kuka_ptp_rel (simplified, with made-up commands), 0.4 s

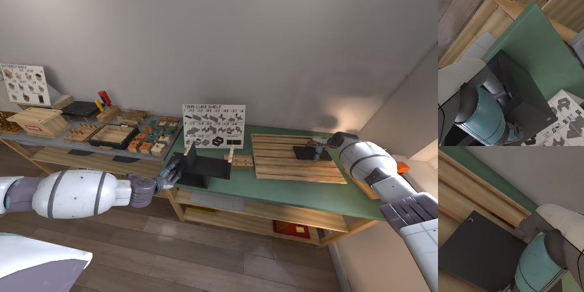R joints 61 37 -47 44 64 -42 -11, 886 -489 32, 1 -1 -100, 99 10 1, 104, tips 22 -4 154, 30 122 156, 6 121 154. L joints 62 75 -99 126 -14 -41 -87, 559 310 134, 97 -24 0, 0 0 100, 10, tips 22 -35 155, 29 -65 154, 6 -66 153. Torso joints 554. Base. Camera 127 14 757, 70 12 -71, 17 -99 0

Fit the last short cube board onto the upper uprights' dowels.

R: PTP_REL {A1 0.37, A2 1.84, A3 0.12, A4 3.98, A5 -1.28, A6 -2.42, A7 2.84}
R: GRIP(89.4)
L: PTP_REL {A1 -0.05, A2 0.03, A3 -0.01, A4 0.01, A5 -0.08, A6 0.02, A7 0.06}
L: GRIP(0.0)
